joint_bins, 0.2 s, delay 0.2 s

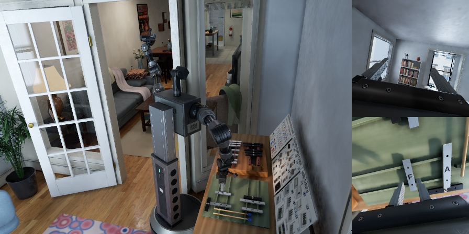R joints 74 124 -147 127 -21 -25 -53, 1 -515 76, 0 2 -100, -84 -54 -1, 32. L joints 125 51 -5 55 -60 81 139, 175 490 1027, -63 -71 33, -75 66 -3, 110. Torso joints 805. Base. Camera -1086 -1408 1241, 57 71 -40, 76 -65 -6

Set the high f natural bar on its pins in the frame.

128 127 129 128 128 129 129 74 129 127 127 128 128 128 128 255 127 128 128 128
